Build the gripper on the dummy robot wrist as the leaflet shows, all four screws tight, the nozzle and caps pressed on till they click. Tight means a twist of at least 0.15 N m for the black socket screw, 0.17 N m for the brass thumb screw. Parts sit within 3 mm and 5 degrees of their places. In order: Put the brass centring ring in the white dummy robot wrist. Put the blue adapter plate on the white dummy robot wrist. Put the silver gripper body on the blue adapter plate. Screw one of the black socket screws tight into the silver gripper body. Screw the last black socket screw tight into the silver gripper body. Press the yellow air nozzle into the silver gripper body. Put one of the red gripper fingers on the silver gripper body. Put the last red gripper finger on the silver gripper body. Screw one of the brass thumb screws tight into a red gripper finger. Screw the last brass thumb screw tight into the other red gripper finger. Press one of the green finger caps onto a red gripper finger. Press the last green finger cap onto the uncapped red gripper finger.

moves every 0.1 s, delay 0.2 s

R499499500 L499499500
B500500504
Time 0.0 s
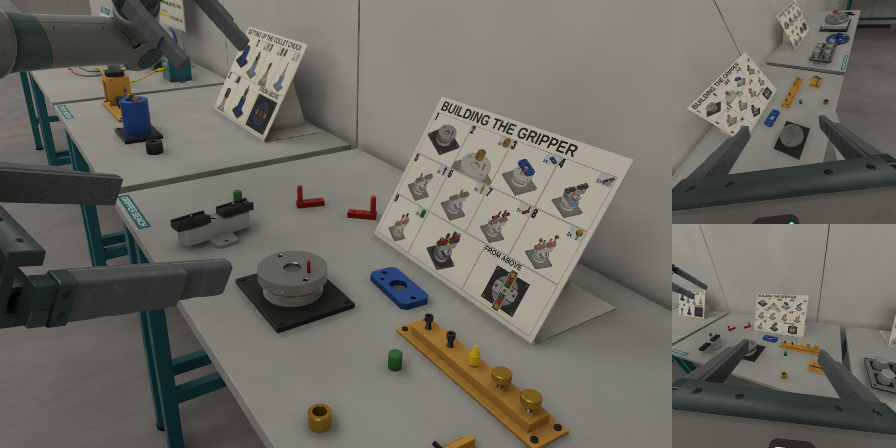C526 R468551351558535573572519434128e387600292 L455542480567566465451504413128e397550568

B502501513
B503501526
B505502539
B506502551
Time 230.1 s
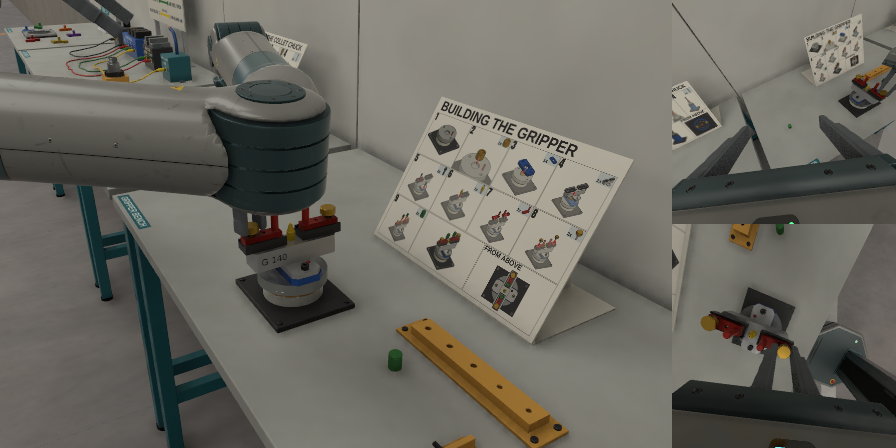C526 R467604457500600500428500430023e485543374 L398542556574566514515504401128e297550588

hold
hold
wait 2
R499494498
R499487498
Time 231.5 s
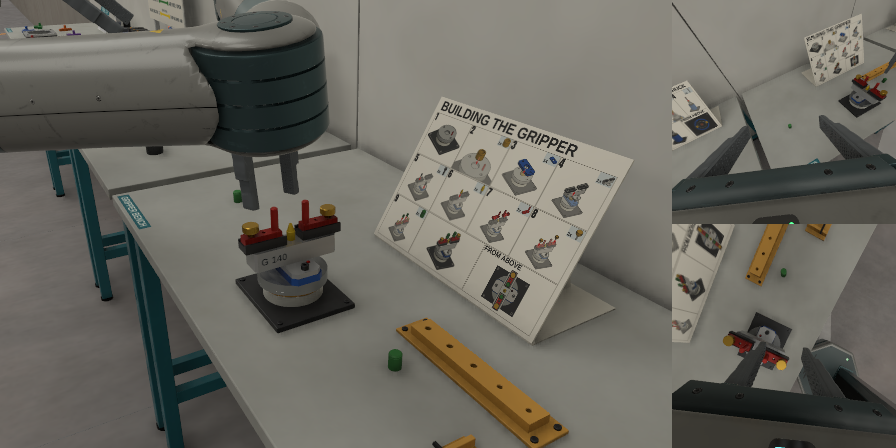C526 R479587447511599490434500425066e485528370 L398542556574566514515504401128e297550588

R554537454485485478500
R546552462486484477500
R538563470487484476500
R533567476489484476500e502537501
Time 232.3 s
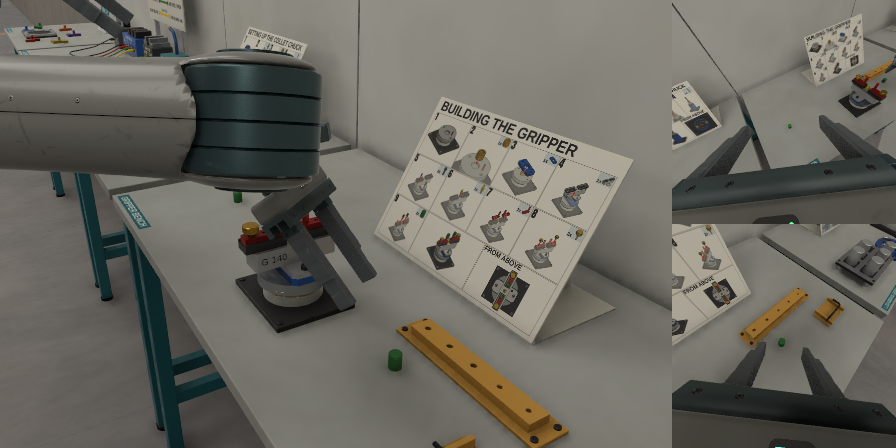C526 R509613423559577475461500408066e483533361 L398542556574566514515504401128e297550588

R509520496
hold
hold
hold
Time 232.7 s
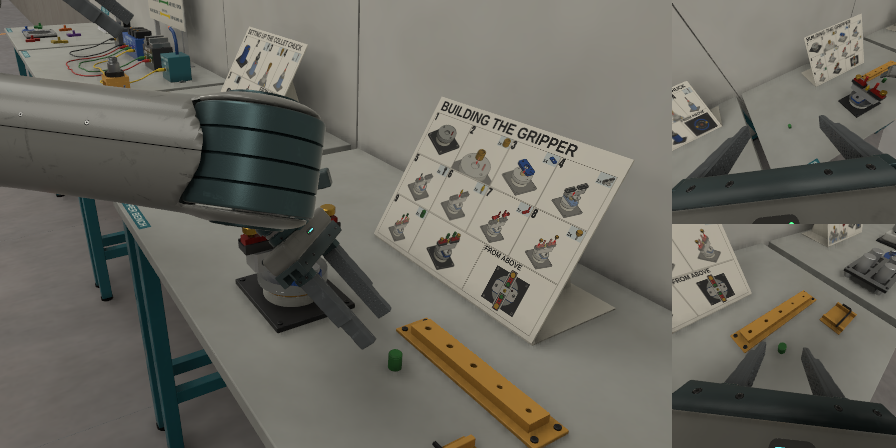C526 R515624421566571476466500406066e483541361 L398542556574566514515504401128e297550588

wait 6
R502503499
R505507498500500500478
R510514497
R515520495e500507504
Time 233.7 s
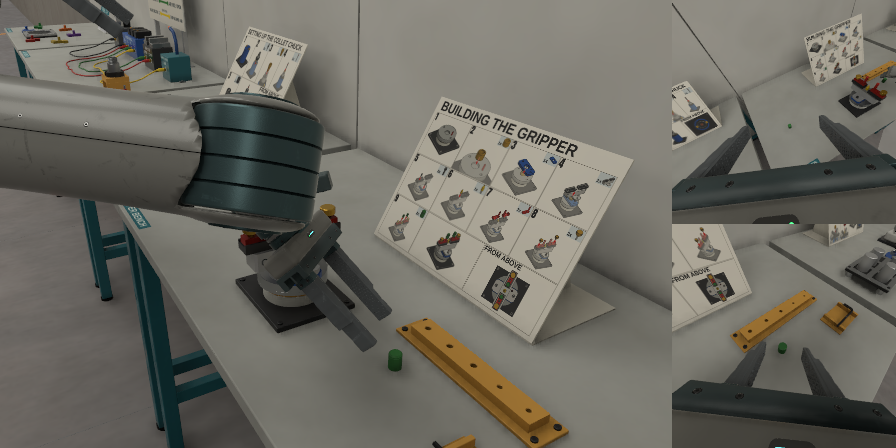C526 R515625421566571476466500406066e483542360 L398542556574566514515504401128e297550588

R517524493500500499500
R517524493
R514519494
R510514495
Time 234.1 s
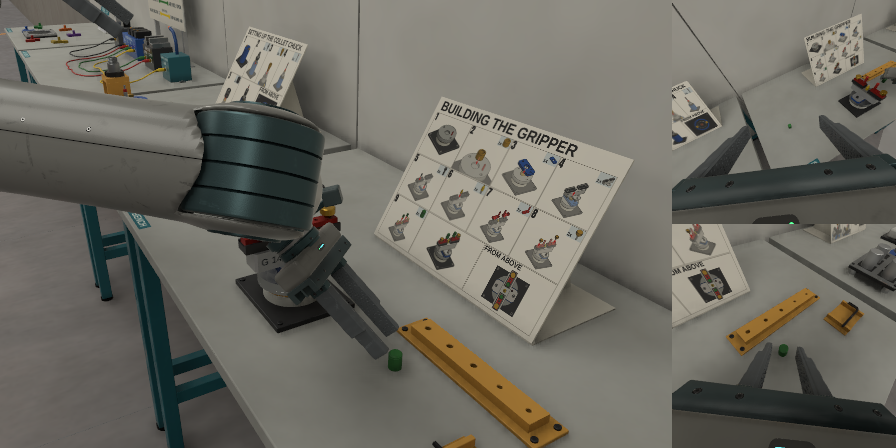C526 R519630420566571476466500406044e483544361 L398542556574566514515504401128e297551588

hold
hold
R500501499
R500500499500500500460
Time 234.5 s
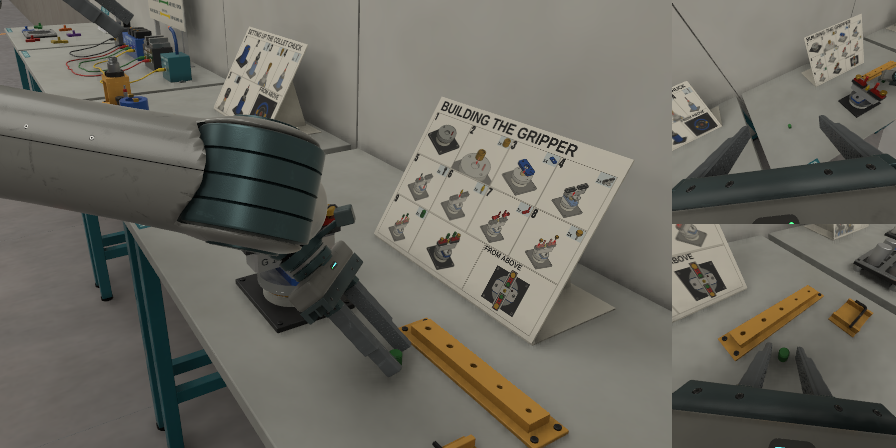C526 R523636418567570476466500406044e483547360 L398542556574566514515504401128e297551588

R500500499500500500460
R499499499500500500477
hold
hold
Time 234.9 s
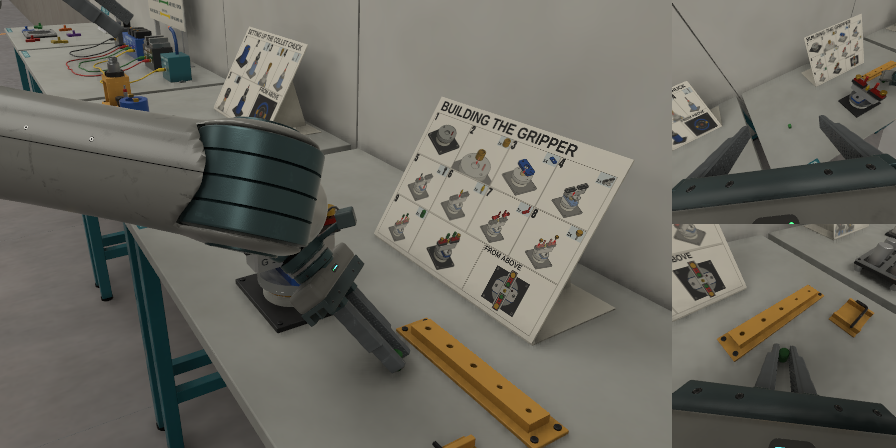C526 R523636418567570476466500406018e483547360 L398542556574566514515504401128e297551588

hold
R500494499
R499487500
R496471506500498500500
R491456513500495500500e502475501
R483443527500490500500 Le501501500
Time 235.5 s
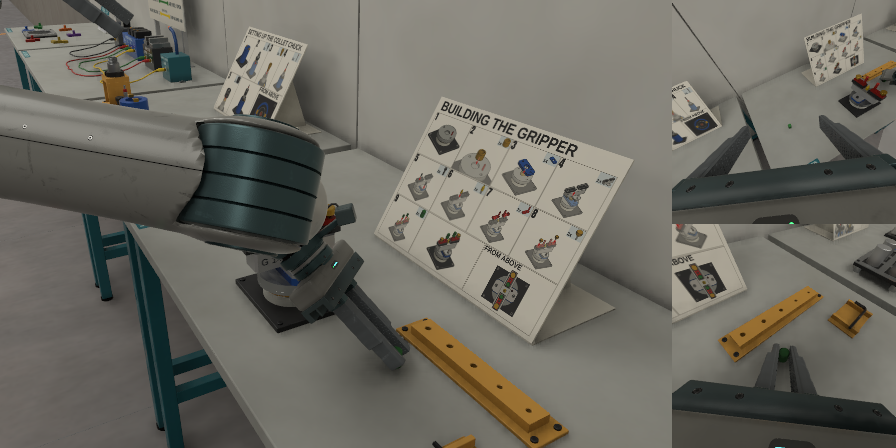C526 R523634418567570476466500406018e483546360 L398542556574566514515504401128e297551588

R475438538500486500500
R468437549499483500500
R464440554499481500500
R462444558500480500500
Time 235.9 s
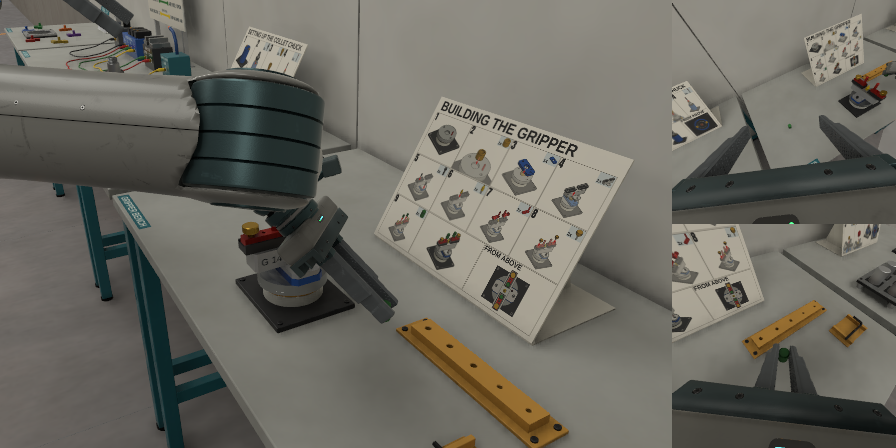C526 R518617427569570484477500403018e483537360 L398542556574566514516504401128e297551588

R460447561500480500500e502470535
R458452563500480500500e501470541
R456455565500481500500e500471547
R457464563500483500500e498478551
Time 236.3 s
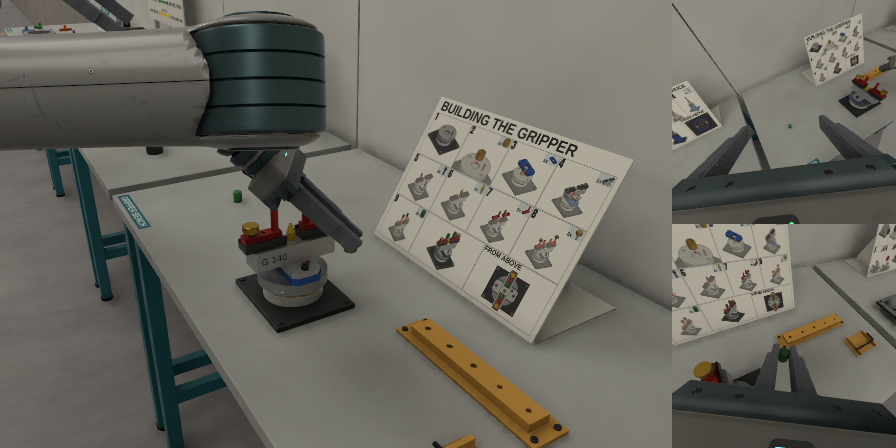C526 R506600445571570498498500400018e484528368 L398542556574566514516504401128e297551588

R460474557500486500500e497484550
R470490542e498493540
R481503525501495500500
R491507511
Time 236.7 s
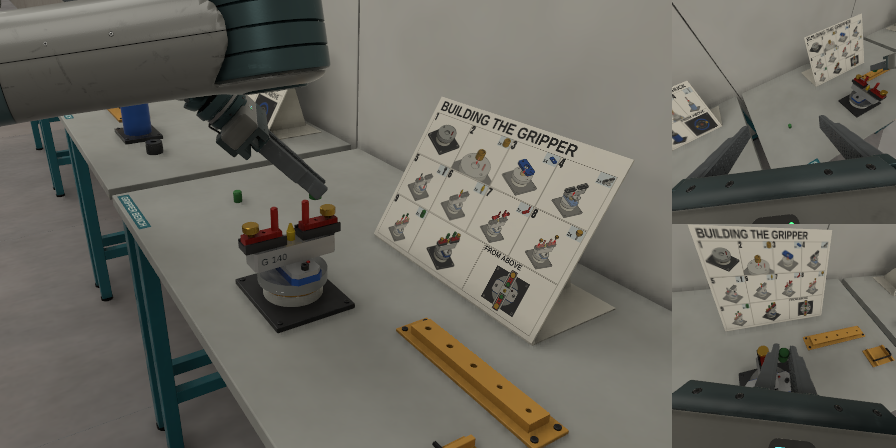C526 R493589465570570511515499401018e484520384 L397542556574566514516504401128e297550588

hold
R499502500
hold
hold
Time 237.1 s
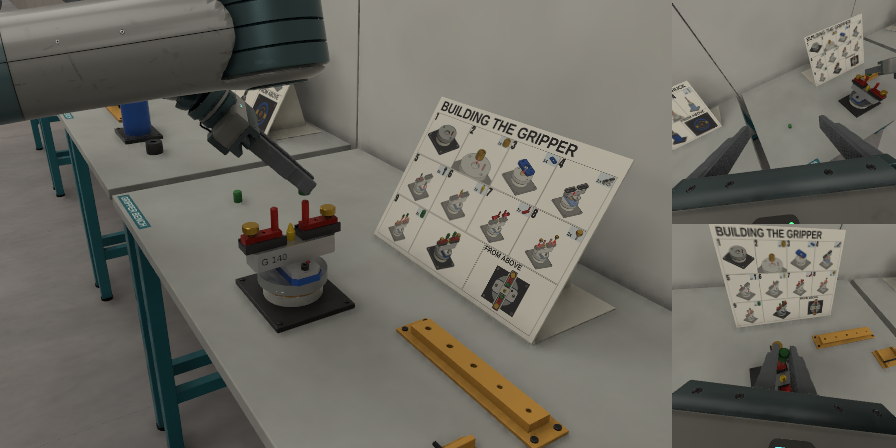C526 R490591470570570513518500402018e484520390 L398542556574566514515504401128e297550588

hold
R500502498
R501505498
R501507498
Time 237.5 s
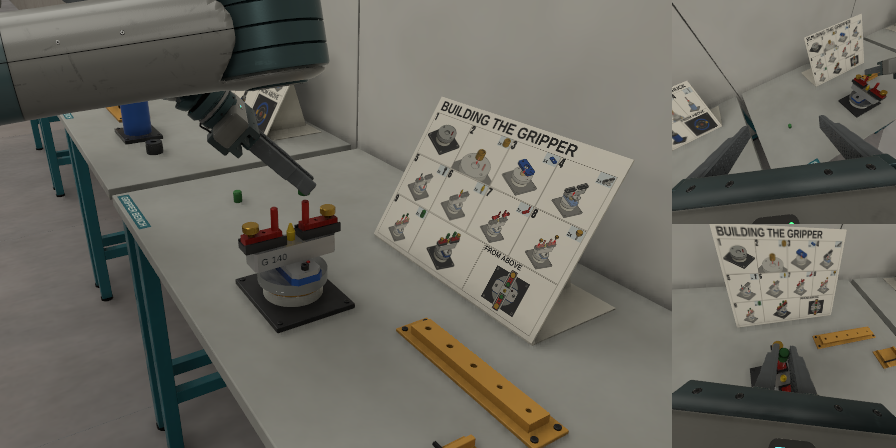C526 R490591470570570513518500402018e484520390 L397542556574566514515504401128e297550588

R500508498
R500508498
R499507498
R499505499
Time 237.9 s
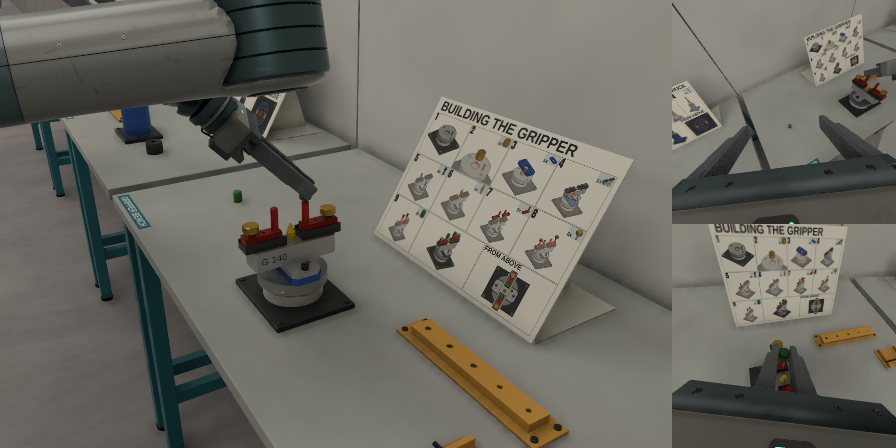C526 R490593470570570513518500402018e484522390 L398542556574566514515504401128e297550588

hold
hold
hold
R500502499
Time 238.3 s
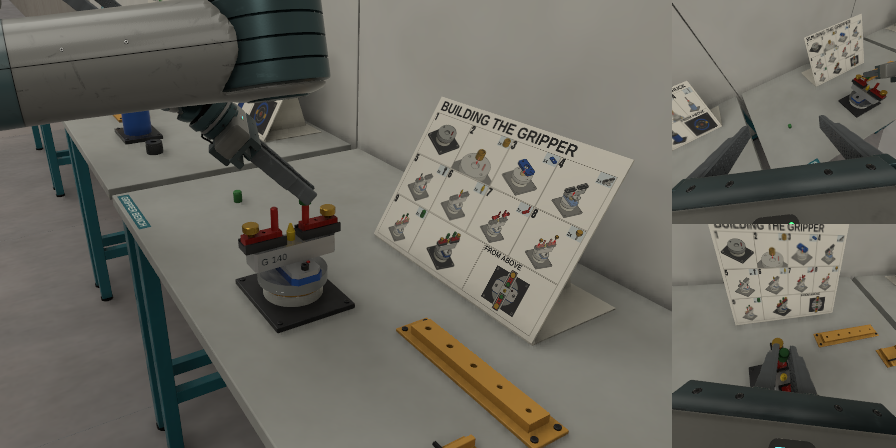C526 R490595470570570513518500402018e484523391 L398542556574566514515504401128e297550588

R500506499
R500509499
R499510499
R499511499
R499510498
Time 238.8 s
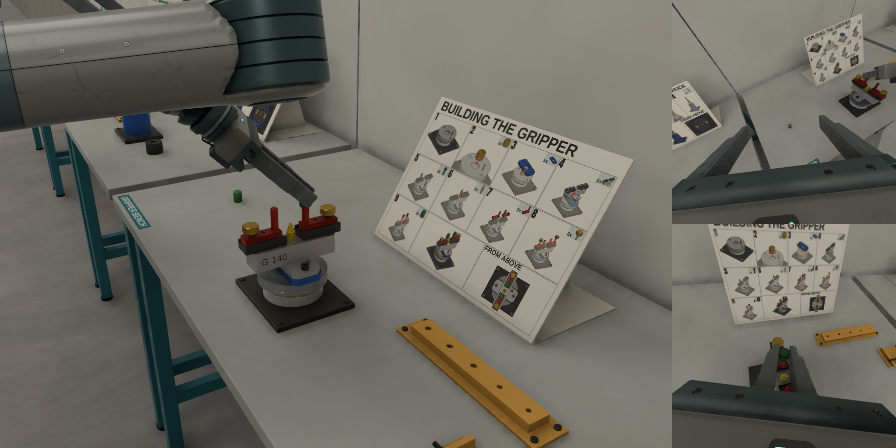C526 R490597470570570513518500402018e484525391 L397542556574566514515504401128e297550588

hold
R500504499
hold
hold
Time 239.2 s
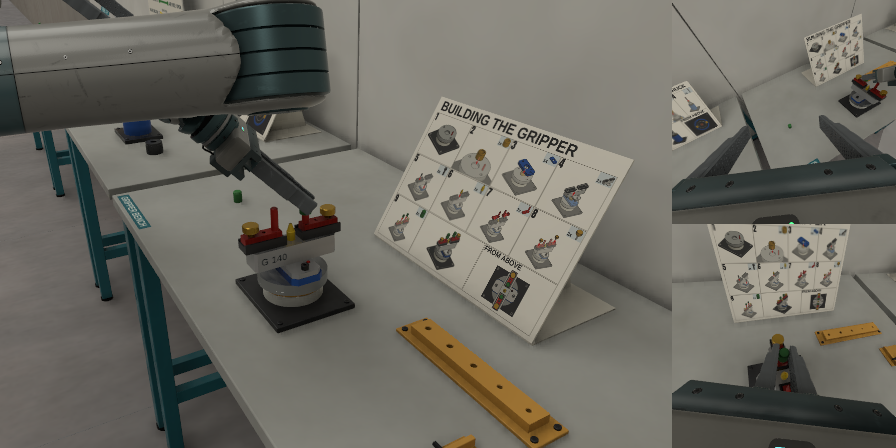C526 R490599470570570513518500402018e484527391 L397542556574566514515504401128e297550588

hold
R499501499
R499499499e500496500
R499498499
hold
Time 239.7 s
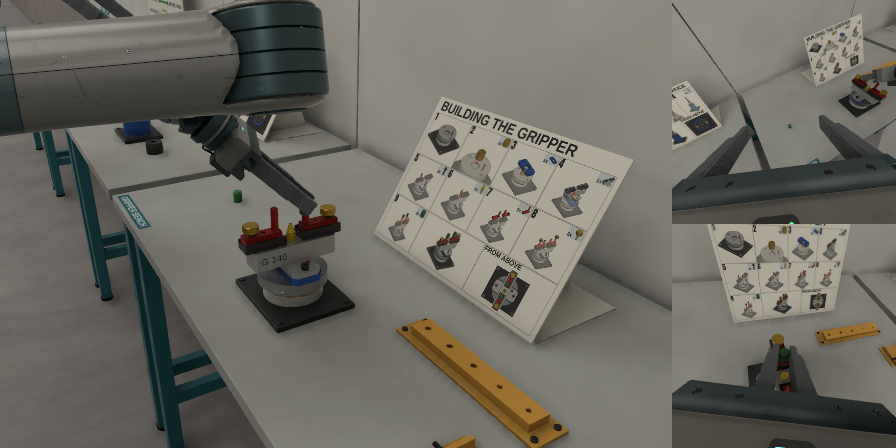C526 R490599470570570513518500402018e484527391 L397542556574566514515504401128e297551588

hold
hold
R499498499500500500514
R500499499500500500510
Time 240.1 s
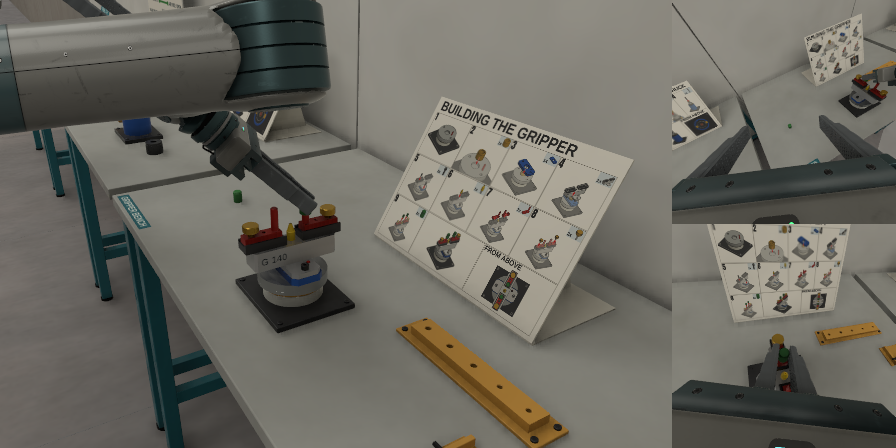C526 R490599470570570513518500402018e484526391 L398543556574566514515504401128e297550588

hold
hold
hold
hold
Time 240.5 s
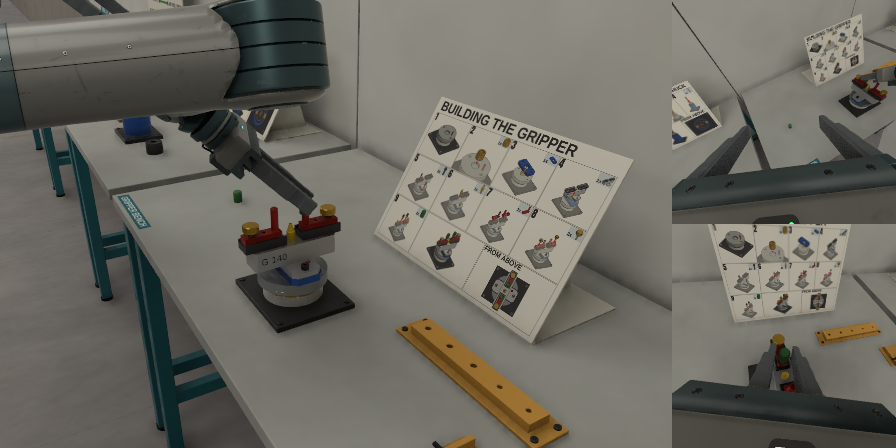C526 R490599470570570513518500402028e484526392 L397542556574566514516504401128e297550588

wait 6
R500499498
hold
hold
R497494498 L503506500500500500460
R494487497 L508515502500501500460
R489473496 L515532505500502499460e484516494
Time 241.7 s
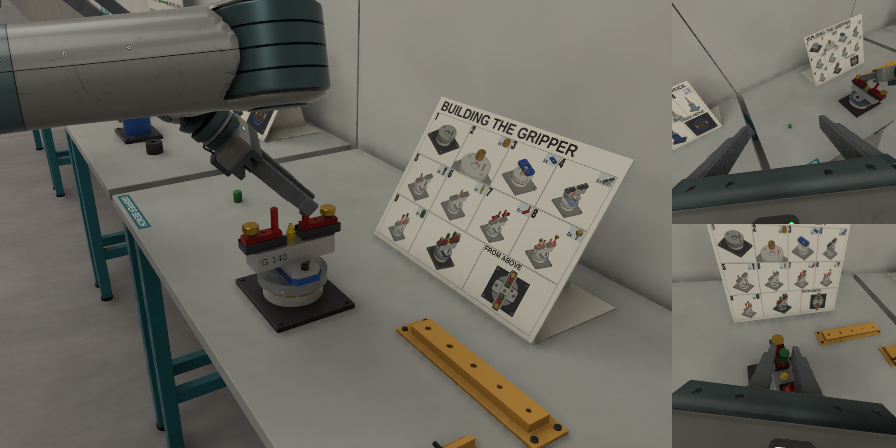C526 R490599470570570513518500402028e484526391 L398542556574566514515504401128e297550588

R486461492500500500532 L521547506500504499478e479522491
R495455478 L526559508500506498500
R508456461500501500500 L528564509500508498500
R526468446500502500500e497481432 L531568509499509497500
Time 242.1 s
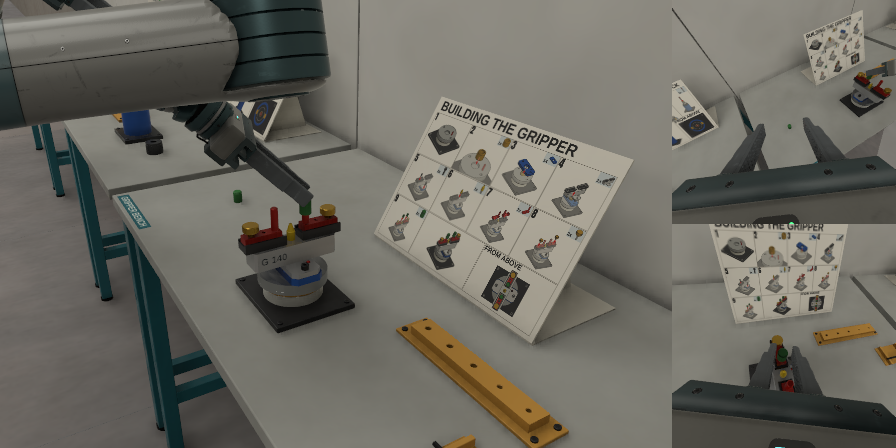C526 R488593469570570513518500402037e484522391 L402550557574566513514504401066e294554587

R539480436500503500500e494490420 L532570509499509497500
R547490432500504501500e490499414 L532573509499509497500
R551495431500504500500e486506413 L531574510499509497500
R551497431500504500500e481508416 L530574510499509497500
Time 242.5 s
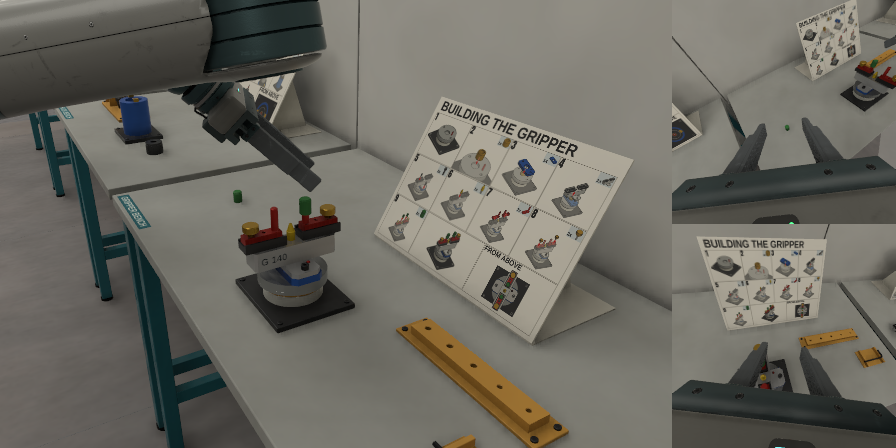C526 R493582455570570512517500401060e483515373 L411571560577564505504502400066e289567582

R551498431500504500500e477510420 L530575510499509497500
R551503430500504500500e474514426 L530574509499509497500
R551508431500504500500e473518431 L531574508499509497500
R550516432500504499500e473520439 L531570506499508498500
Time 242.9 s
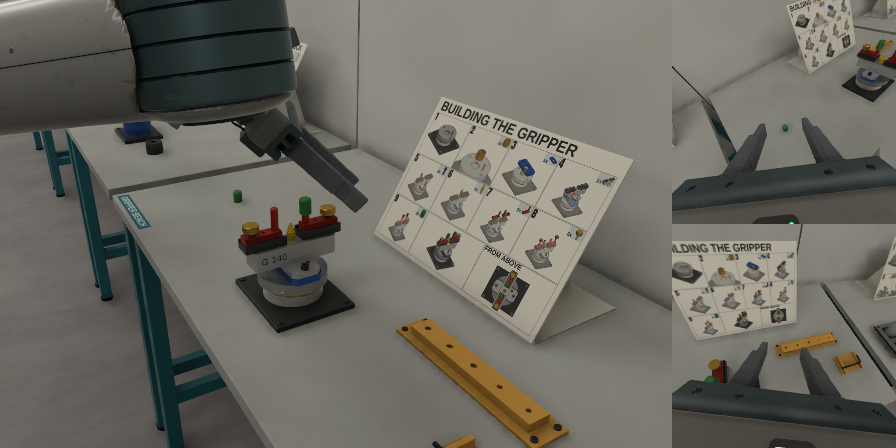C526 R509581434570571509513500401060e478517346 L421594564578562496494501400066e289581577

R549523434500504499500 L531564504500506498500
R547530436500504499500 L527550501500504499500
R546535437500504500500 L522535500
R542537442500503500500 L514519499
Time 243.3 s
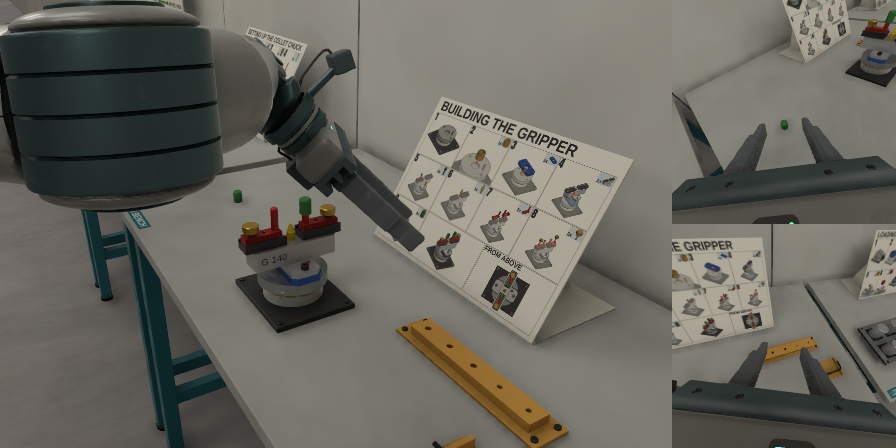C526 R525585413570571506509500400060e469522326 L431616566579560488485500401066e294593571

R538536447500503500500e484515477
R529530459
R520522470500501499500
R511513483
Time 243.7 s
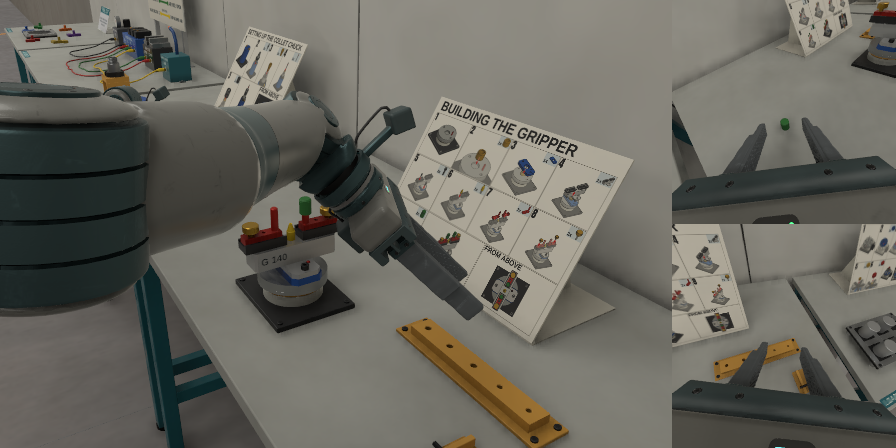C526 R539596395570571504505500400060e462530315 L437626566579559486483500401066e299599569

hold
hold
R500499500
hold
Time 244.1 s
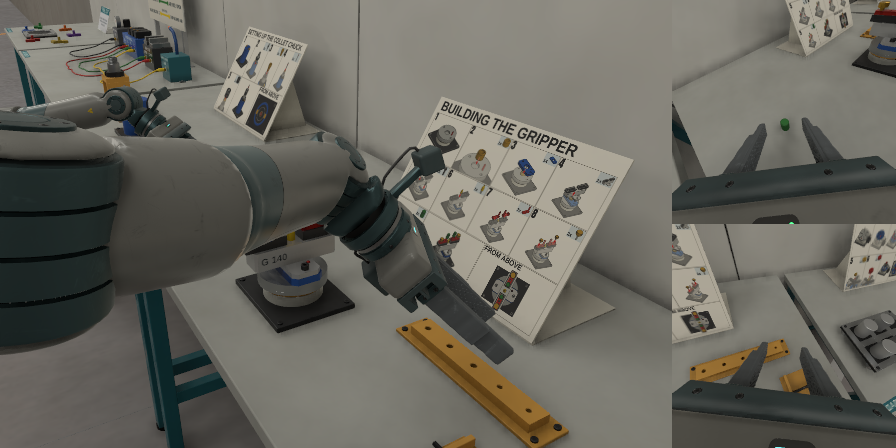C526 R545602387571571503504500400060e460532312 L437626566579560486483500401066e300599569

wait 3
R498498501 L498499500
R498498502 L497499500
hold
hold
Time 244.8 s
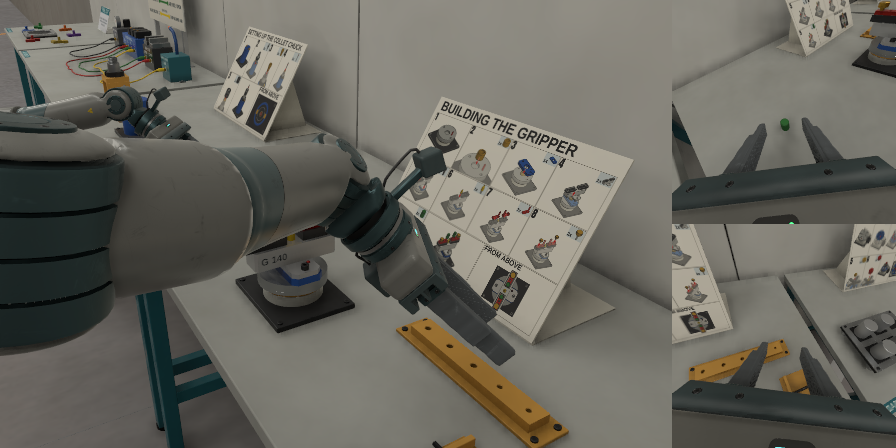C526 R545602387571571503504500400060e460532312 L437626566579560486483500401066e300599569

R499499500
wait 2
L502501499
L506505498500500500478
L514511497
L520517496
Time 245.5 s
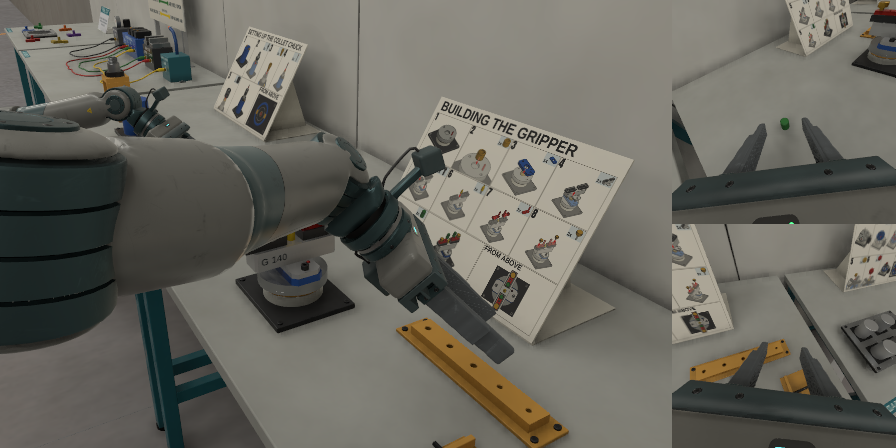C526 R545602388571571503504500400060e461532312 L436626566579560486483500401066e299599569

L522521495500500499500
L522522495
L517518496
L512512498
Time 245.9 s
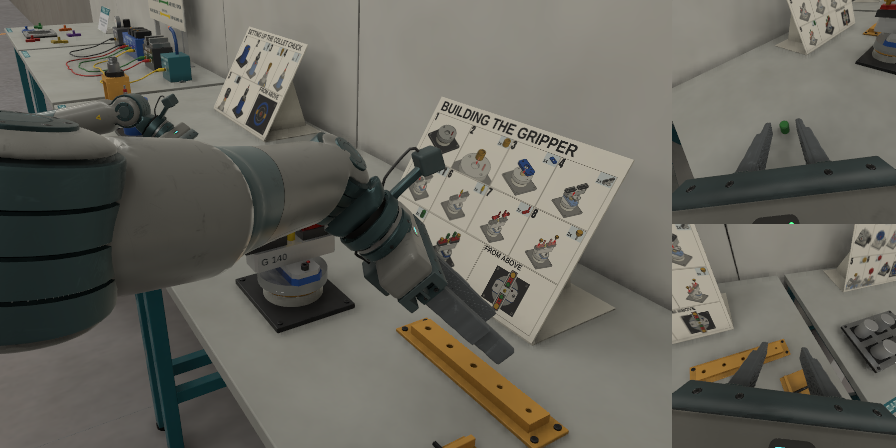C526 R545602387571571503504500400060e460532312 L442630565579559486483500401044e304603567

L506507498
hold
hold
L499499500501500500460
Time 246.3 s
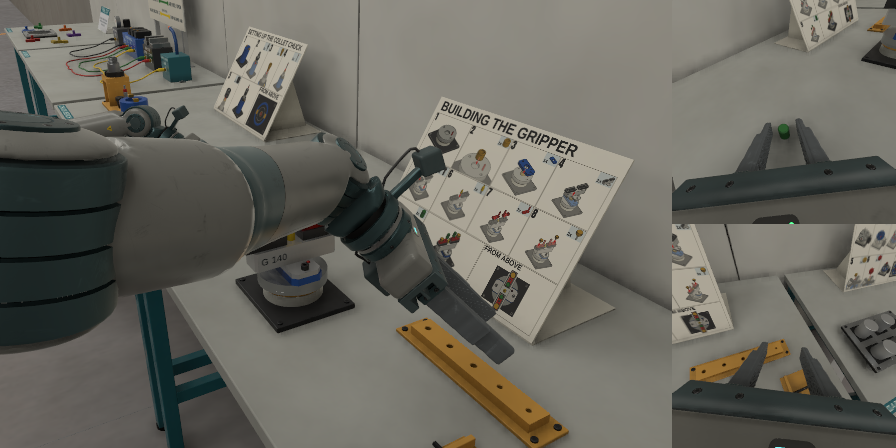C526 R545602388571571503504500400060e460532312 L447635564580559486483500401044e309606564

L499499500500500500460
L499499500500500500477
hold
hold
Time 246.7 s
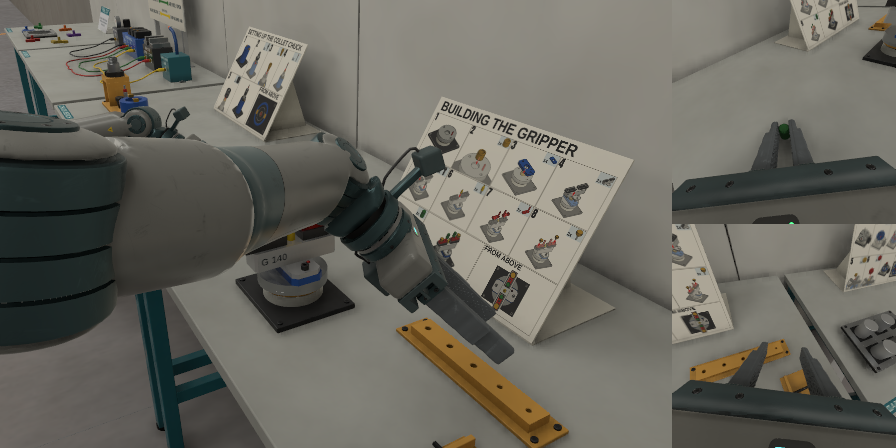C526 R545602387571571503504500400060e460532312 L447636564580559486483500401018e309607564

hold
L499493500
L500486498
L502472490
L506459478500502500500
L511450461500504500500
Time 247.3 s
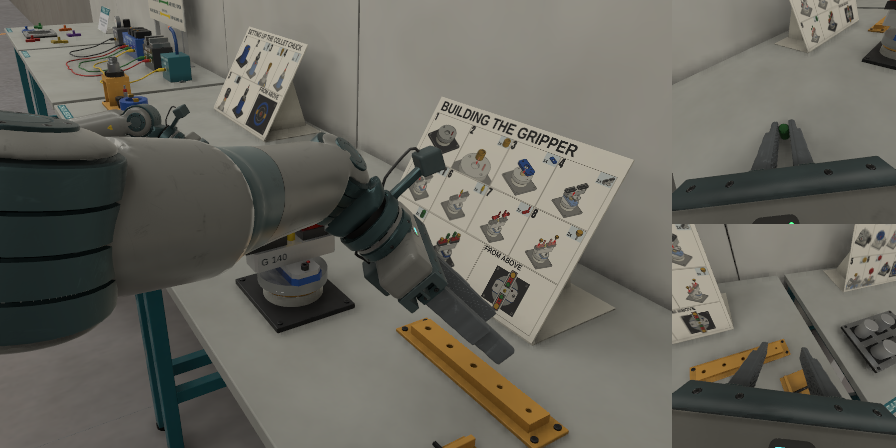C526 R545602388571571503504500400060e460532312 L447634564580559486483500401018e309606564

L516447446500506500500
L519449434500507500500
L521452429500508500500
L521455425500509500500
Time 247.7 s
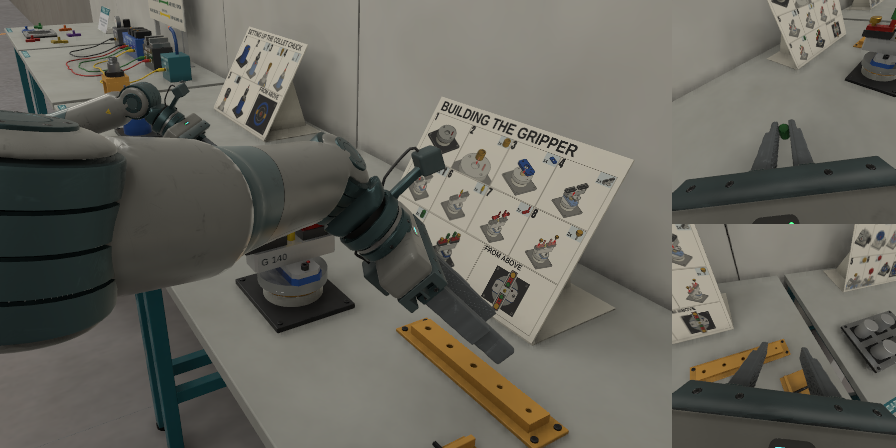C526 R545602388571571503504500400060e460532312 L451619552579559484479500402018e315605566

L521458424500509500500
L522461422500509500500
L522464421499509500500
L523466420499509500500
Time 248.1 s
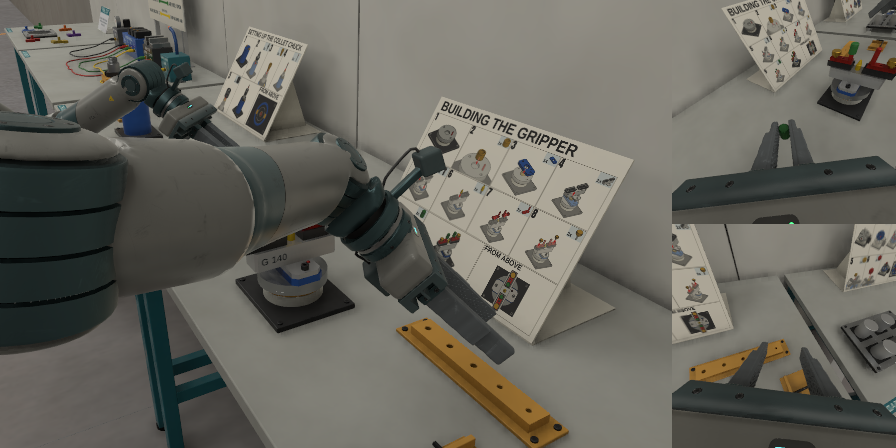C526 R545602387571571503504500400060e460532312 L458605529577559477471500404018e331606564

L522468419499509500500
L523472418500509500500
L523475417500509500500
L523478417500509499500
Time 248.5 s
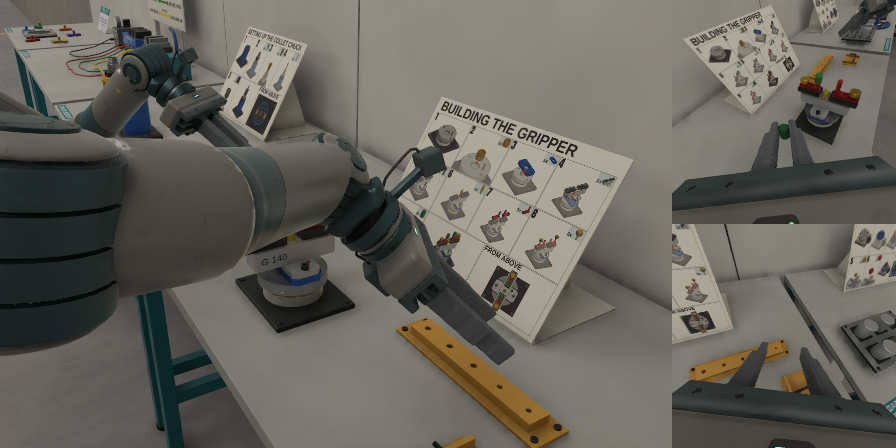C526 R545602387571571503504500400060e460532312 L465595504574559469462500408018e352606558

L523481417500508499500
L522487422500507499500
L519493429
L514502448499503500500
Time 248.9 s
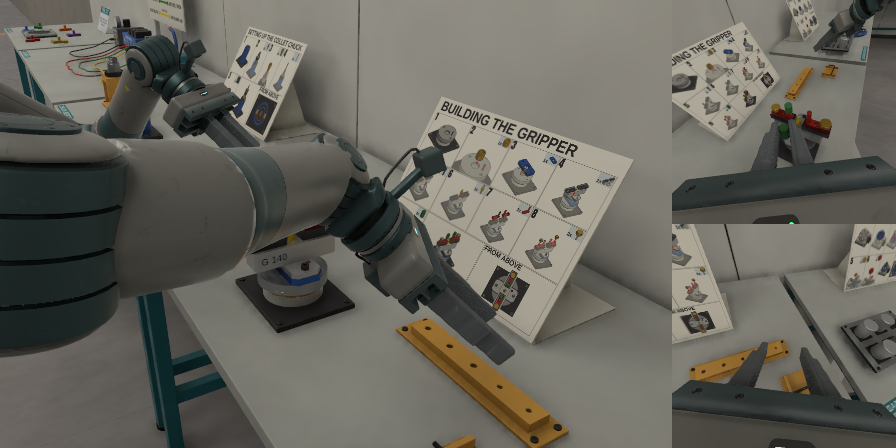C526 R545602387571571503504500400060e460532312 L473589478571559463454500411018e373604546

L507508468
L503509486
L500505495
hold
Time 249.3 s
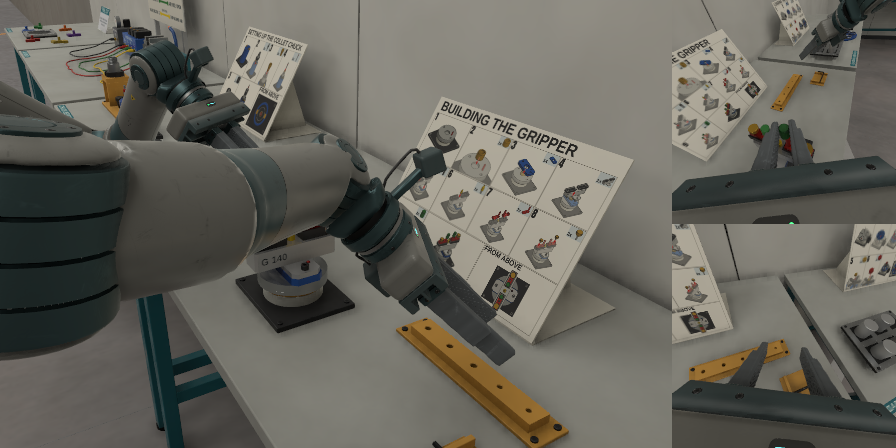C526 R545602387571571503504500400060e460531312 L478590462570559460451500413018e384604534

hold
hold
hold
L498502501501500499500
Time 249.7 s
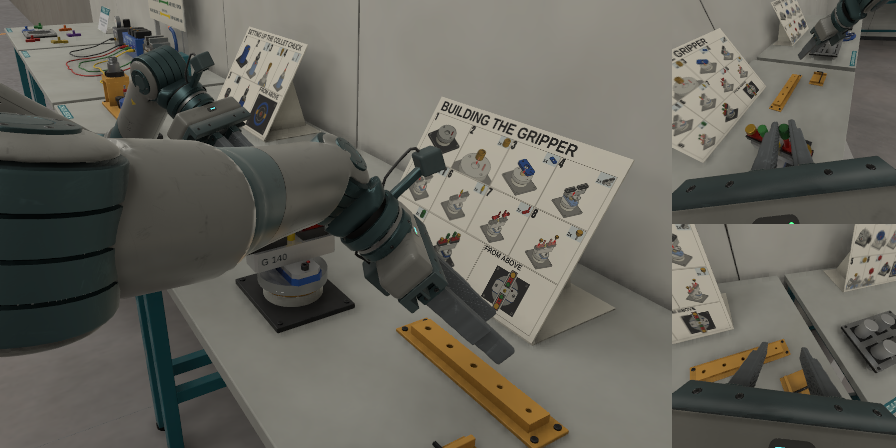C526 R545602387571571503504500400060e460531312 L478591461570559460450499413018e384605533

L499506501
L499508501
L499508501
L499507501
L499507500
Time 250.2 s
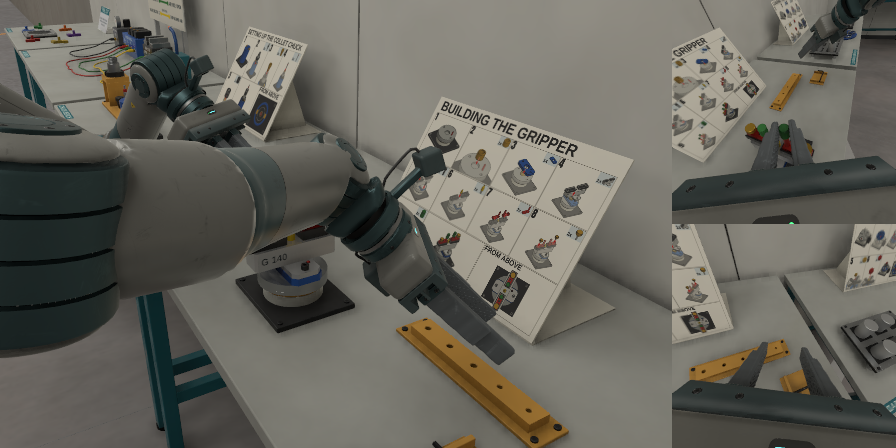C526 R545602387571571503504500400060e460531312 L478592461570559460450500413018e383606533

hold
L498502500
hold
hold
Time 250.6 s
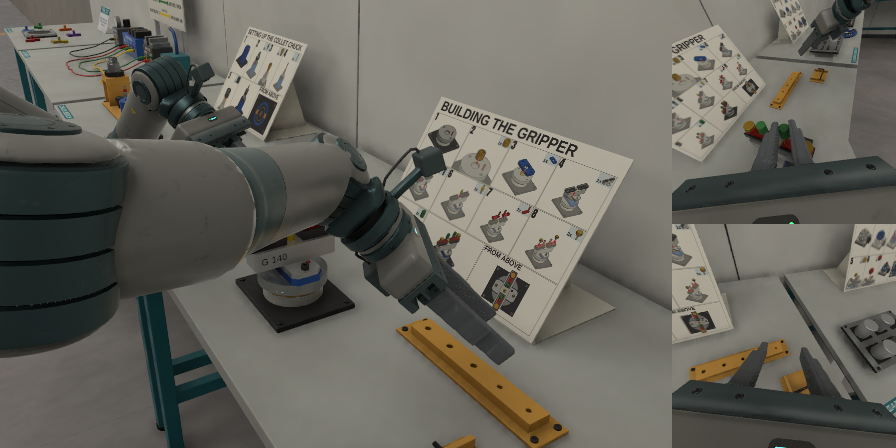C526 R545602387571571503504500400060e460531312 L478595461570559460450501413018e381607533

hold
L499502500
L499506500
L499509500
L498510501
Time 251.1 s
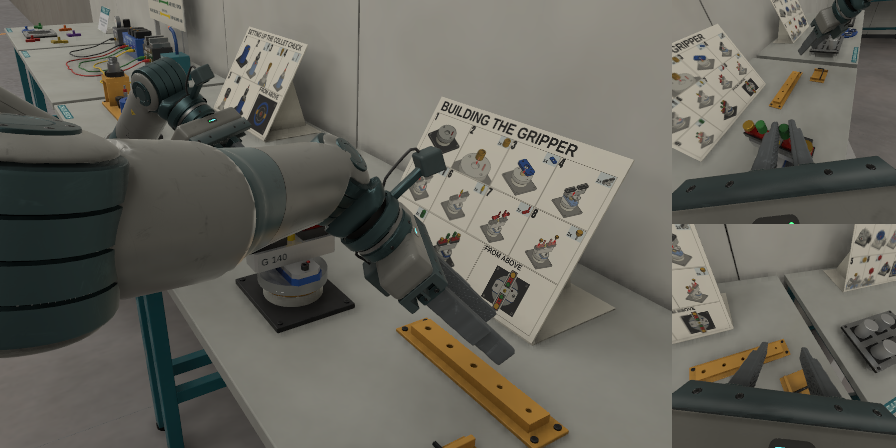C526 R545602387571571503504500400060e460531312 L478595461570559460450501413018e381607533

L498510501
L498509500
L499506500
hold
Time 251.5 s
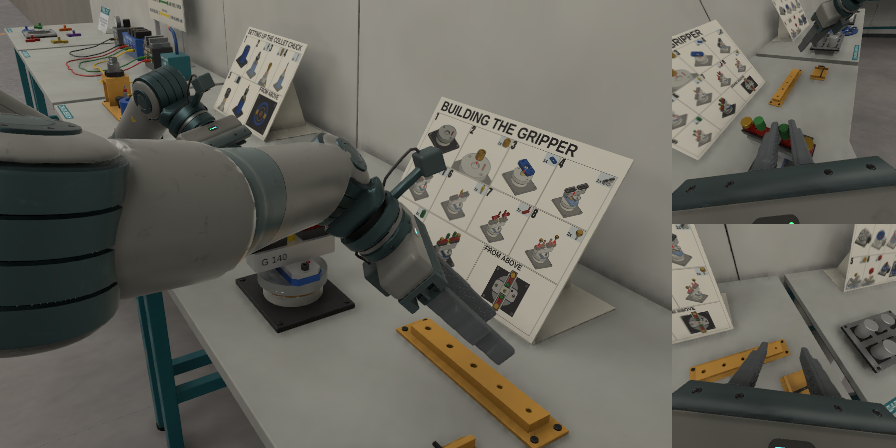C526 R545602387571571503504500400060e460531312 L478599461570559460450501413018e379609533

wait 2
L498501500
L498499500
L498498500
hold
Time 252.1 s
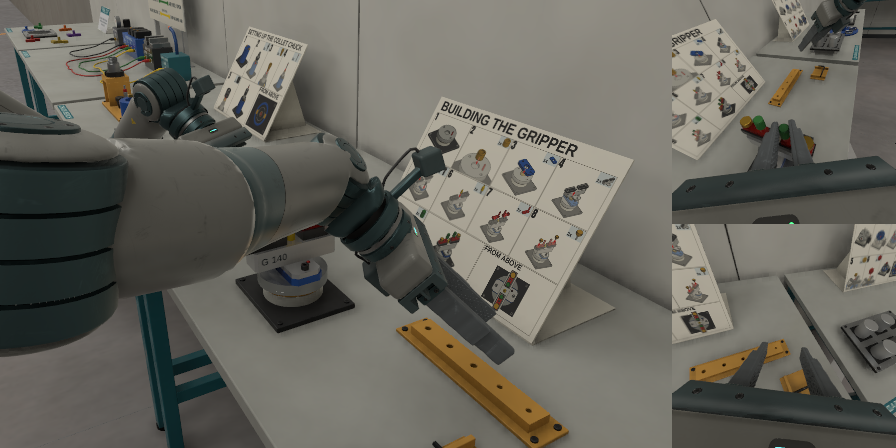C526 R545602387571571503504500400060e461531312 L478599461571559460451500413018e379609533

hold
L498499500501500500514
L499499500501500500510
hold
hold
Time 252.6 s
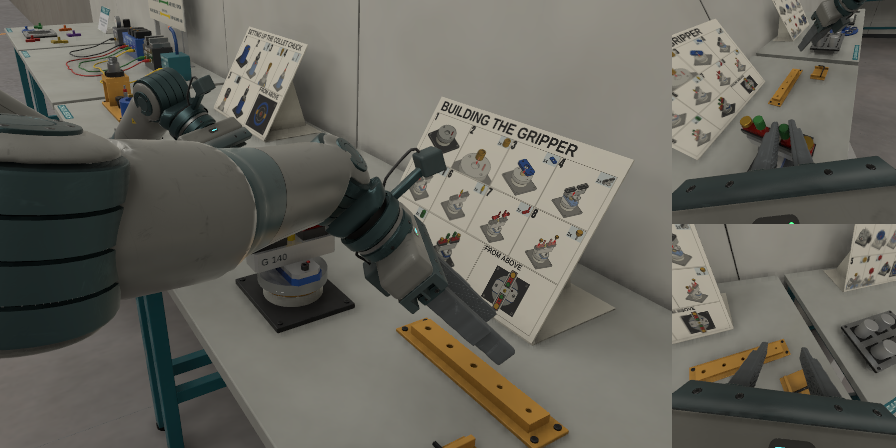C526 R545602387571571503504500400060e460532312 L478599461570559460450500413030e379609533

hold
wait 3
L496494502
L493488503
L486473507
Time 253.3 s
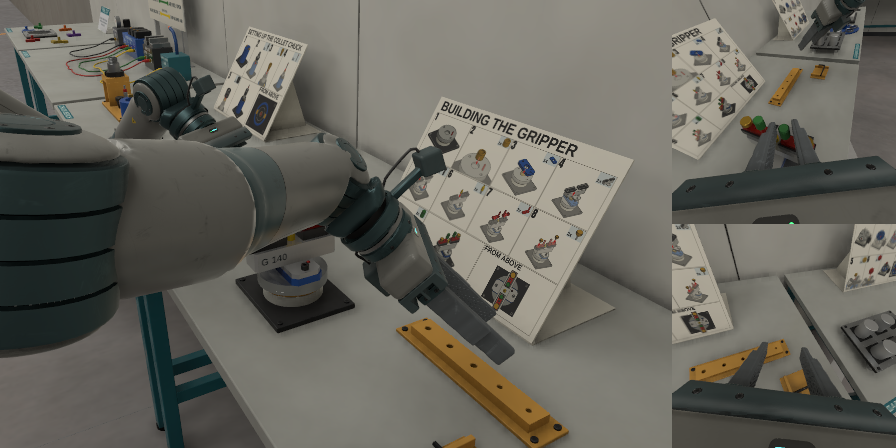C526 R545602387571571503504500400060e460531312 L478599461570559461451501413028e379609533

L477459510499500500532
L463446513
L450443515
L443446515
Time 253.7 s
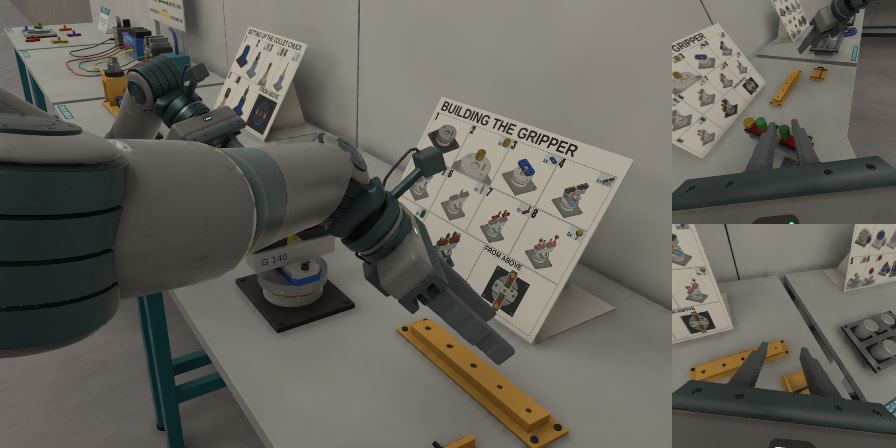C526 R545602387571571503504500400060e460531312 L475593462570559461451501413033e380606535

L442455513e502479519
L452467511e501484514
L464478508
L479488505
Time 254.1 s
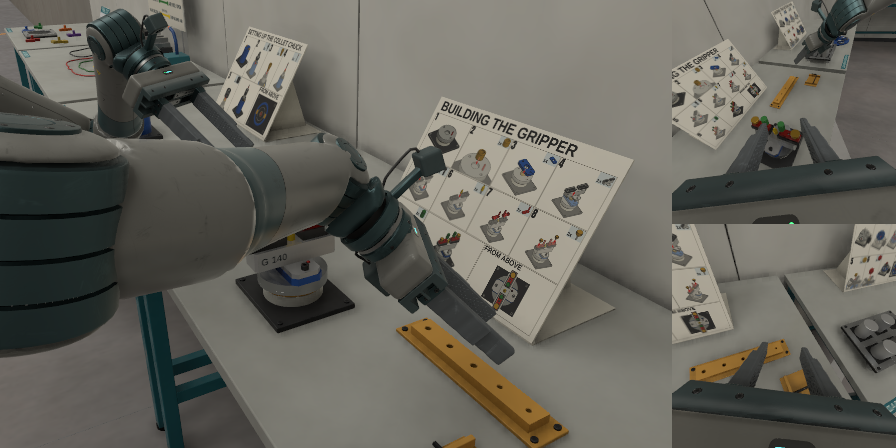C526 R545602387571571503504500400060e460531312 L460576467571559460451500413060e382599542

L489494502
hold
hold
hold
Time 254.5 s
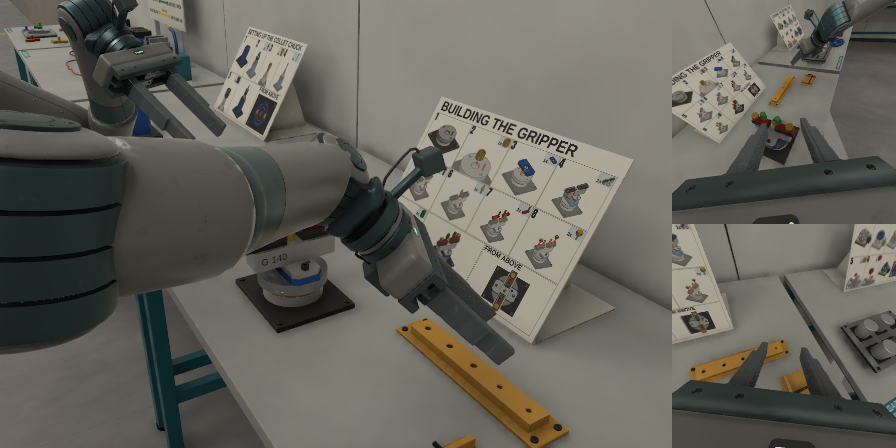C526 R545602387571571503504500400060e461531312 L451571469571559460451500413060e382597544

hold
hold
hold
hold
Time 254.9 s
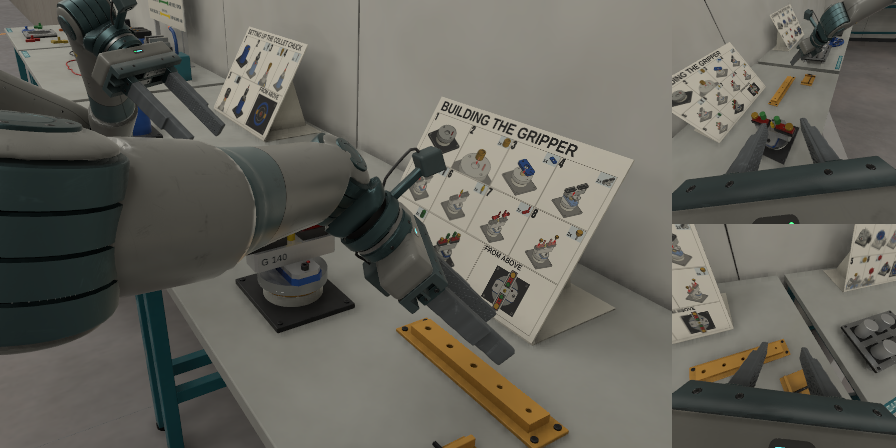C526 R545602387571571503504500400060e461531312 L451570469570559460451500413060e382596545

hold
hold
hold
hold
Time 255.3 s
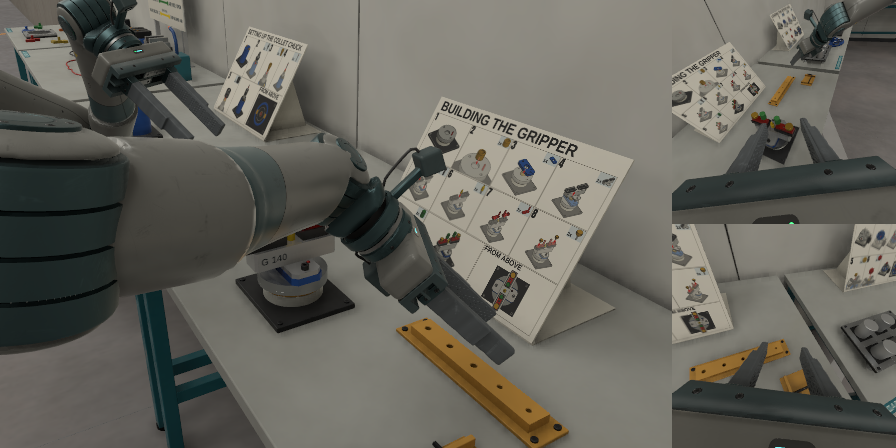C526 R545602387571571503504500400060e461531312 L451571469570559460451500413060e382596545

done
